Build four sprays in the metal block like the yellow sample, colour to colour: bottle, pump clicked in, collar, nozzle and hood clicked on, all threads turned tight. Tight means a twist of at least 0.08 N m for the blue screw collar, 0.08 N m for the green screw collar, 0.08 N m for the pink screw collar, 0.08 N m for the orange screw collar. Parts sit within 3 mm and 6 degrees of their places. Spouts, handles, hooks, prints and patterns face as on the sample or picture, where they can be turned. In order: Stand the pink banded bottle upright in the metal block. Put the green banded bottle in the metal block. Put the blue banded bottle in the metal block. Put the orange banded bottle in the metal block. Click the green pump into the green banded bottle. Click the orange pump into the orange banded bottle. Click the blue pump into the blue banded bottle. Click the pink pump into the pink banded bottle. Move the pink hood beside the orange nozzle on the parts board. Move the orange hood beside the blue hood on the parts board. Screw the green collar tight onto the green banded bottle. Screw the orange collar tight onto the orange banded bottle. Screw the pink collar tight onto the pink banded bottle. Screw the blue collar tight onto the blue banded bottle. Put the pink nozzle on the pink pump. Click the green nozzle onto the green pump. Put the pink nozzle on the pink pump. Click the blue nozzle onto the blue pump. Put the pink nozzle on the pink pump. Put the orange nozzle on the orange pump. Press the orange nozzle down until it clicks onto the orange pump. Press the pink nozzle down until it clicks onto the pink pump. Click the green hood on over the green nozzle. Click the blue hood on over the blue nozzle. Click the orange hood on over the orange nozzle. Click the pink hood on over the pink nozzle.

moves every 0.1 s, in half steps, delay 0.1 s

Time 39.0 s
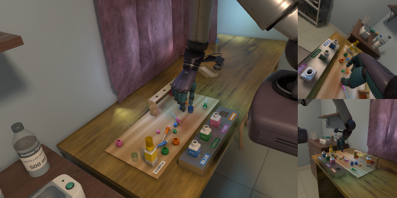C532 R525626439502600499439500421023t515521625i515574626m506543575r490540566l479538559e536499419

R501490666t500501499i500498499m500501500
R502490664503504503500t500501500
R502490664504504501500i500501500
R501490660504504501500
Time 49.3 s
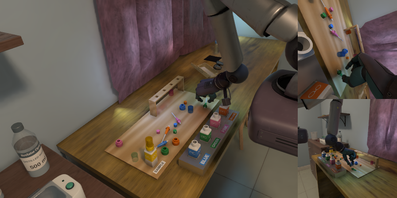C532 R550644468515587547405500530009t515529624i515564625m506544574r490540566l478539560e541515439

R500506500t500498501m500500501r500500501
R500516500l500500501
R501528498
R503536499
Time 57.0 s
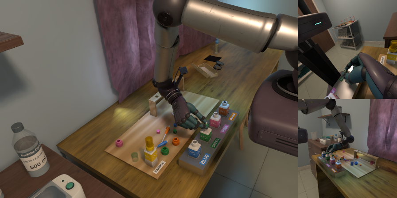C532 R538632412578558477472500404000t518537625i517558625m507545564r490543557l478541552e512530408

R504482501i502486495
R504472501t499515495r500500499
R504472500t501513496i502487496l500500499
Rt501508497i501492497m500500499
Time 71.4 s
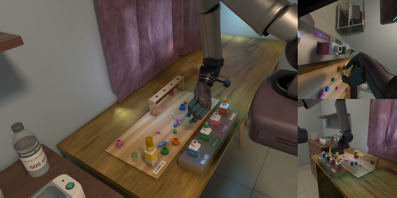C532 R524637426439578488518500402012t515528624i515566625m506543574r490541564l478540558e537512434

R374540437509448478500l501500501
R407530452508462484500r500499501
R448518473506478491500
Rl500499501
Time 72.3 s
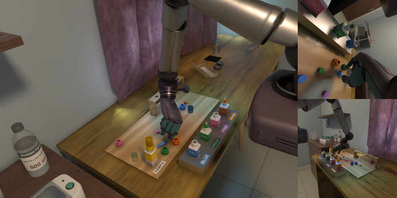C532 R502644415456587476548500412012t515528624i515566625m506544574r490540566l478539560e519519414

R502502501
R501506503
R503516503
R503526503
R503534503
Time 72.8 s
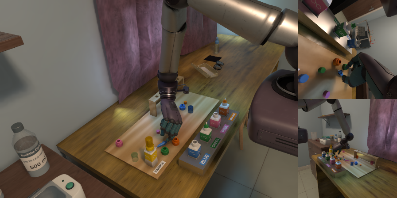C532 R502646415456587476548500412012t515528624i515566625m506544574r490540566l478539560e519520414

R502536501
R502528501
R503518499t500504500i500496500
R502508501
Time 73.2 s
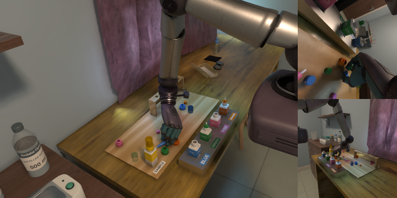C532 R502652416456587476548500412012t515528624i515566625m506544574r490540566l478539560e517525416

Rt500504500i500496500
Rt500504500i500496500
Rt500504500i500495500
Rt500504500i501495500
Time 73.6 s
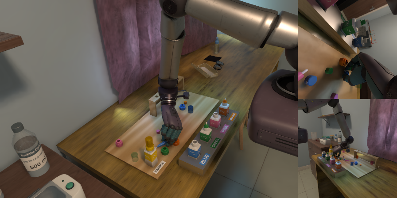C532 R502653416456587476548500412005t515533624i515562626m506544574r490540566l478539560e517526417

Rt500504500i501494500
Rt500504500i501493499
Rt500504500i501492499
Rt500503499i501493498
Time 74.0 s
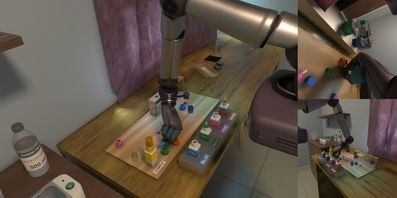C532 R503652415456587476548500412000t515536625i515560627m506544574r490540566l478539560e517526417

Rt501507497i502490496m500500497r500500497l501501498
R503498499501502496500
R504488495505504493500t501509497i502489497m500500497r500500497l501501497
R513466484511512478500t500508498m500500497r500500497l501500498
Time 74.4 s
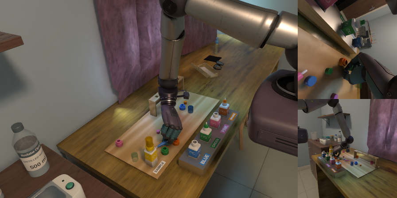C532 R503652415457587477548500412000t515536624i516558625m506544572r490540564l479540558e517526416

R523436470521522459500t500506499i501493499m500500497r500500497l500500498
R530408458527532438500m500500497l500500498
R534392451529538426500i501494498r500501498
R536386448526540418500t501507498
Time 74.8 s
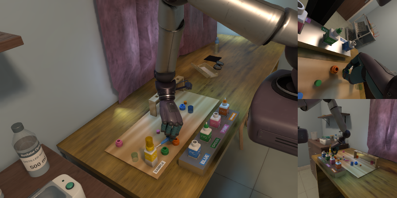C532 R507642411479597492535500406000t515536625i516558626m506544568r490540561l479540555e516516404

R538386448522542412500t501508498
R538386453516542410500t501509497i500493498m500500499
R537388455511542407500t501510497i501492497r499501499l500501499
R538400457506542408500i501491497m500500498l500501498
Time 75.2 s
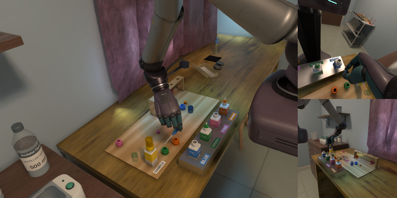C532 R515622403529596503511499401000t515537625i516558626m506544568r490541560l479540555e518506382

R540420458500542408500t501508498i502490497m500500498r500501498
R537448465496538417500
R530478473493530435500m500500498
R522498483494520457500
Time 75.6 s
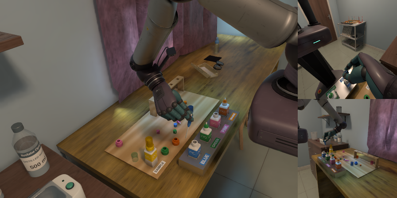C532 R522608395571570491487500401000t515536625i516558626m506544566r490542558l478541553e516509376

R514506491494512476500i500492498
R509504495t501506498i500494498m500500501r500500501
Rm500500502l500500501
Rm500500503r500500502
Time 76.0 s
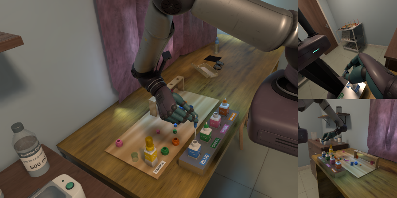C532 R525609393580558484480500402000t515536625i516558626m506544565r490542558l478541553e513515378

Rt501507498
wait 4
R503500503m500500501l501499501
hold
hold
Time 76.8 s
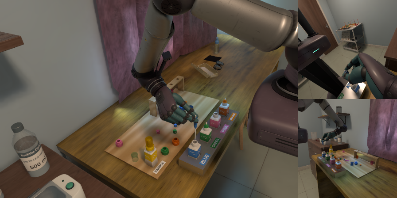C532 R525609393580558484480500402000t515536625i516558626m506544568r490542560l478541554e512515378

hold
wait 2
R500500500501500498500
R500508500
R500520500
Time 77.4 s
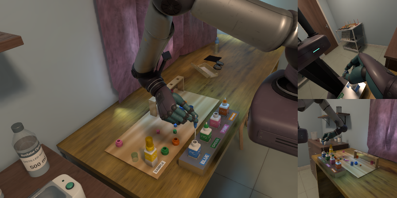C532 R525609393580558484480500402000t515536625i516558626m506544568r490542560l479540555e512516378

R500538500
R502552501
R503562499
R503566499
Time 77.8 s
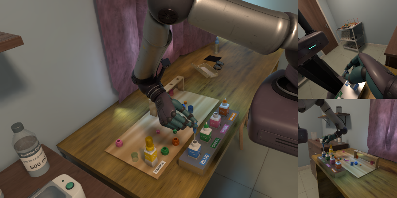C532 R524616393581557484480500402000t515536625i516558626m506544568r490542560l479540555e510520379

R502566501
R504562501
R504550501
R503536499
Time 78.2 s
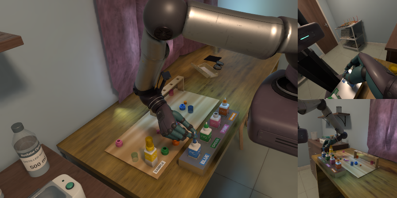C532 R524627393581557484480500402000t515536625i516558626m506544568r490542560l479540555e507529381

R502520501
hold
hold
hold
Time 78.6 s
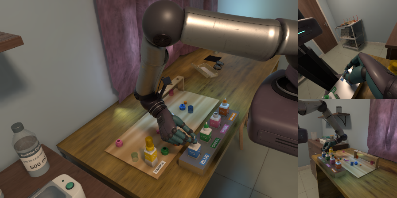C532 R524631393580557484480500402000t515536625i516558626m506544568r490542560l479540555e506533382

R503502499t501508498
R503504499t501509497i501493498m500500499
R503510499i501492498m500500498r499500499l500501499
R504514501
R504516501t501509497i502491497m500500498r500500498
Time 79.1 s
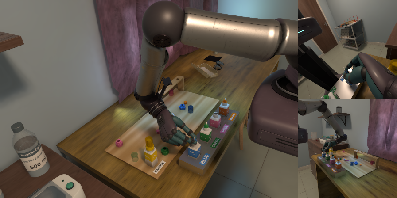C532 R524631393580557484480500402000t516537624i516558626m506544568r490542560l479540554e506533382

R504516501t500510497i502489497m500500498r500501498l500501498
Rt499513496i502488496m500500497r500501498
R504512501502500501500i501486495r500501498l500501498
R504504501t498514495i501484494m500501498
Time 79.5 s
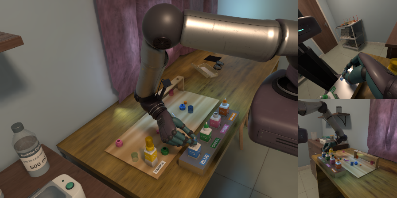C532 R524632393581557484480500402000t518537624i517557626m507544565r490542558l478541552e506535383

R504496501t498516495i502483494
R504484501r500500499
R504476501
R504476500t500513495i501485494
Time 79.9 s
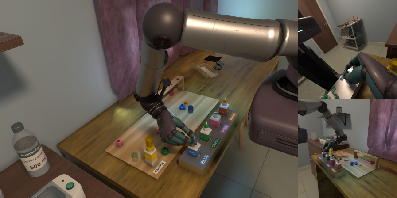C532 R524632393581557484480500402000t517537625i517557626m507545563r490543557l478542551e506534382

R504484500t500508497i500489496
Rt500507498i500491497
Rt501508498m500499501r500500501l501499501
R502498501m500499502
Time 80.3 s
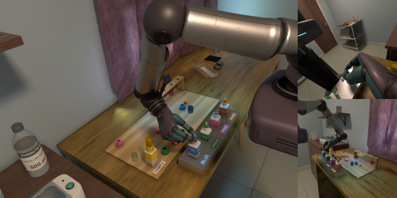C532 R524629393580557484480501402000t516536625i516557626m507545563r490543556l478542551e506531382

hold
hold
R502504501
R502510501
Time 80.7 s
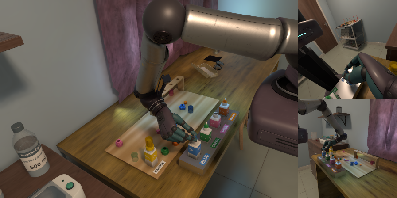C532 R524629393581557484480501402000t516536625i516557626m507544565r490543557l479541552e507531382

R502516501
R502516501
hold
R504506500t501507498i501493498
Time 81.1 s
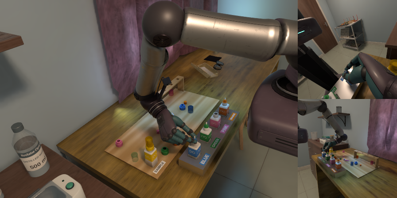C532 R524631393581557484480501402000t516536625i516557626m507544565r490543557l479541552e506533382

Rt500502499i500498499
R504498500t500499500i500501500
R502484501t500497500i500503500
R500466504501502503500t500495500i499505500
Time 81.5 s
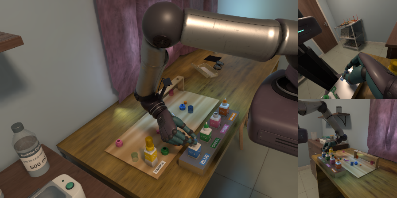C532 R524631393581557484480500402002t516535625i516559626m507544565r490543557l479541552e506534382

R501448520504510512500t500491500i499509499m500499503r500499502l500499503
R500438539507520526500t499494500i499507499m500499505r500497504
R499450568514534546500t499497499i500503499m500500505r500498506
R498468592522546563500m500501504l500500502
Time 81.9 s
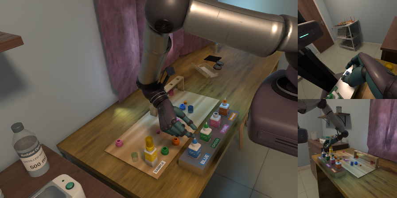C532 R524623397574565480473501404013t516527625i515566625m507543569r490541560l478540555e508526383

R497490606532554571500i500499500m500501503r500500504
R497504611540558574500t500501500l500500502
R495526610547560572500m499500502r500500502e545446565
R496544608553560568500l500500502e537468564
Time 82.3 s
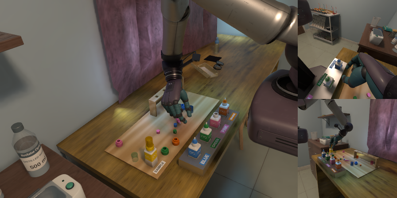C532 R521623414534592478444501417012t515528624i515566625m507544572r490540565l478540557e517510394

R495560605559560562500m500500502r500500501e526492564
R493568605564560555500e514512563
R493572600569558549500m500500501l501500501e504530562
R492572596570556541500l501499502e505542573
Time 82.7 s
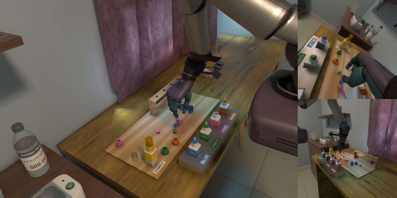C532 R518633433495600507418499443011t515529624i515566625m507544574r490540566l478540558e522507405

R494564579563548531500l500499501e506546571
R497550561550538520500l500499501e496550548
R498530538532522513500
R498516516517510507500
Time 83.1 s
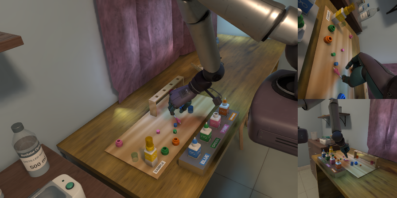C532 R517643448485589543406500467011t515528624i515566625m506544574r490540566l478539560e523514417

hold
hold
hold
R501498498500500500500
hold
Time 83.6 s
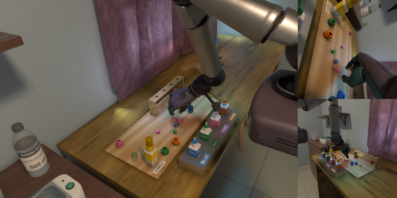C532 R516644450485587547405500469011t515528624i515566625m506544574r490540566l479539560e521517417

R503500499
R503504499
R503512499
R501522498
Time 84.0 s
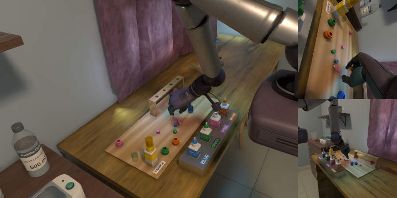C532 R516645450485587547405500470011t515528624i515566625m506544574r490540566l479539560e521518417

R501532498
R501538498
R503534499
R503524499
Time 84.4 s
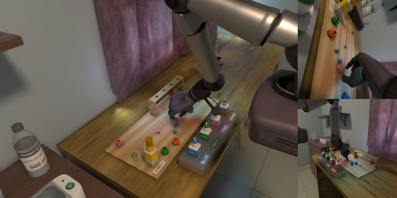C532 R516650449485587547405500470011t515528624i515566625m506544574r490540566l479539560e520523419

R503514499t499504500i500495500
R502506501500502500500
Rt500504500
Rt500504500i501494500
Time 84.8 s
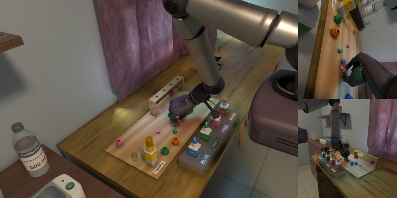C532 R516653449485587547405500470007t515531624i515564626m506544574r490540566l479539560e519526420

Rt500504500i501493499
Ri501493499
Rt500504500i501491499
Rt500504500
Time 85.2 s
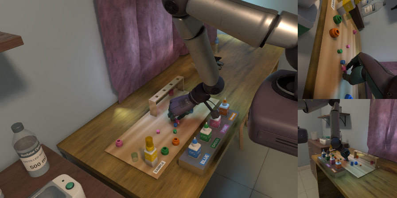C532 R516653449485587547405500470002t515536624i515561626m506544574r490540566l479539560e519526420

Rt500504500i501492499
Rt500501499i501494498
Rt501505498i502489496m500500499r500500499l500500498
R507496503501504498500t501506498i502488496m500500497r500500497l501500497
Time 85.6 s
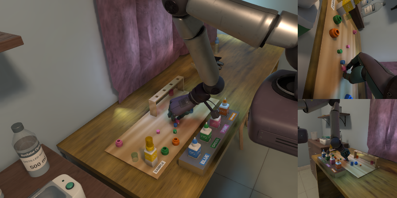C532 R516652449485587547405500470000t515537624i515560627m506544574r490540566l479539560e519526420

R510486502501510498500
R517464500500526500500t501507498m500500497r500500497l501501497
R526438500500550500500t501505498i501495498m500500497r500500497
R539432500500572500500t501505499i501495499m500500497l500501498
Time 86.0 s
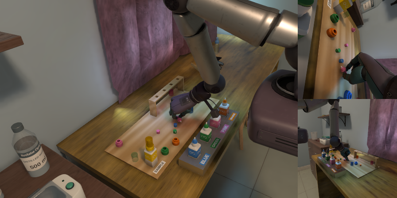C532 R518649450490587549402500479000t515536625i516557626m506544571r490540563l479539556e519523419

R548444499500590500500m500500497r500501498
R556472501500600500500t501506499
R555496502500604500500t501506498
R551520503501592498500t501507498
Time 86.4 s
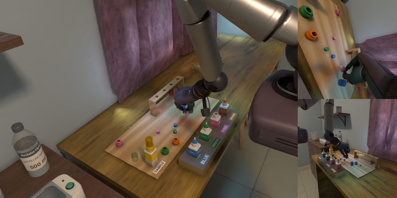C532 R526641450515587547405500531000t515536625i516557626m506544567r491541560l479540555e521512410

R540540503501574498500t501508498i501493498r499501499l500500499
R525544501500548500500t501508497i501492497m500500499r499501498l500501499
R514532501500526500500m500500498l500501498
Rt501505498i501494498
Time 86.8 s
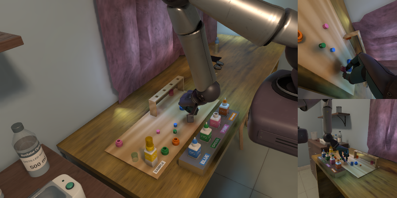C532 R533647450533587537425500566000t515537624i516557626m506544567r490542559l479541554e516516403

Rt501504499i501495499m500499500l501500500
Rt501505499r500500501
Rm500500502l500499502
hold
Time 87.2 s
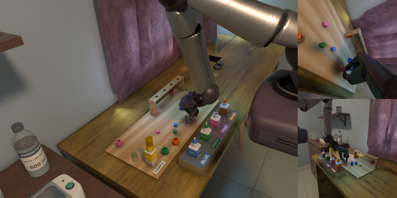C532 R533648450534587536427500568000t515536624i516557626m506544567r490542559l479541554e515518402

hold
R503504499
R503508499
R503518499
R502524501
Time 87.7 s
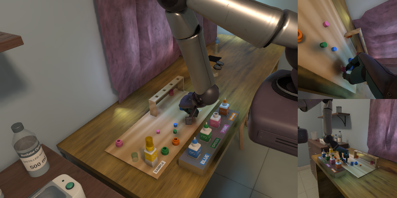C532 R533649450534587536426500568000t515536624i516557626m506544568r490542560l478540555e514519402

R504524501
R504518501t500504499i500496499r500500501
R502510501500498500500t500501500i500499500r500500501
Rt500499500i500501500r500500499
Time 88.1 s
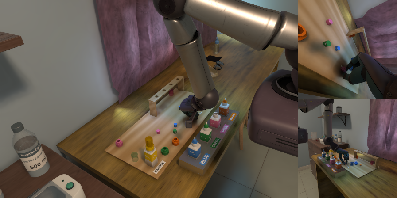C532 R534652450534587536426500568000t515536625i516557626m506544568r490541560l478540555e513523403

R502504501500498500500t500497500i500504500r500500499
Rt501495500i500506500
Rt500491499i499512499m500500502r500500502l500500502
Ri499513499m500499504r500499505l501499503
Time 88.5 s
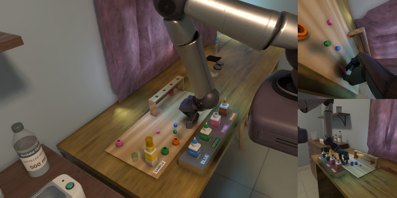C532 R534653450534587537426500567004t515532625i516558625m506544568r490541560l478540555e513523403

Rt500492500i499513500
Ri499509500m500499504r500499503l501499503
Rt501498501m500500503r500500503
R501492498t501505499i500499500m500500501r500500501l500500501
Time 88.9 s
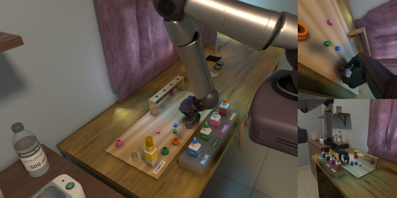C532 R533653450534587537426500567015t514526624i515569624m506543573r490540564l479539559e513523403

R500480496t501509499i501493500m500500497r500500498l500501498
R491464486l501500497
R479450472m500500497r500500497l501501497
R476454469500498500500t500496501i499500501m500500503r500500502l500500502
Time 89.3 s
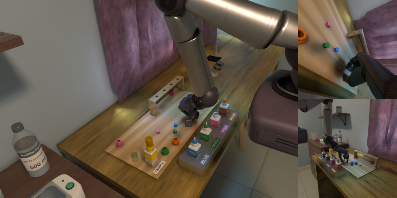C532 R532649449534587537426500567005t515533623i516564625m506543571r490540563l479539557e513520402

R484470476t500499500i500499500
Rt500495501i499501501m500500502r500500502l500500502
Rm500501502r500500501l500500501
R502498501r500500501
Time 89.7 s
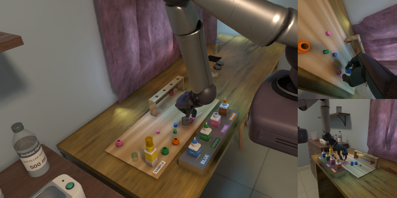C532 R529644445534587537425500566009t515530624i515565626m507543573r490540565l479539559e515514395

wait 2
R503502499500502500500
R503506499
R503518499500504500500
R504528500
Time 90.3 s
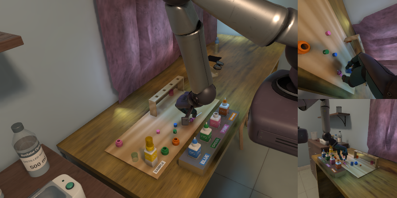C532 R529645445534587537426501567011t515529624i515565626m507544575r490540566l478539559e515514395

R503536499
R504536501501502503500
R502528501
R502518501t500505500i501494500
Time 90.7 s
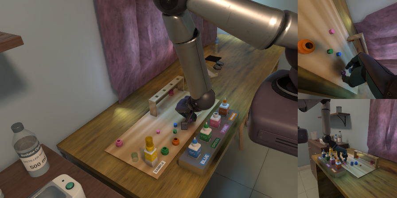C532 R529650445534587536427500568011t515529624i515565626m507544575r490540566l478539559e512520396

R503510499500500500500
R503504499i501493500
Rt500504500i501493500
Rt500504500i501493499
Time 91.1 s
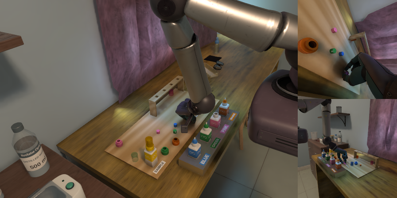C532 R529652445534587537427500568004t515533624i516560626m507544575r490540566l478539559e511523396

Ri501491499
Rt500501500i501494499
Rt500505498i501490497m500500498r500500499l501500499
Rt501508497i502490496m500500497r500500497l501500497
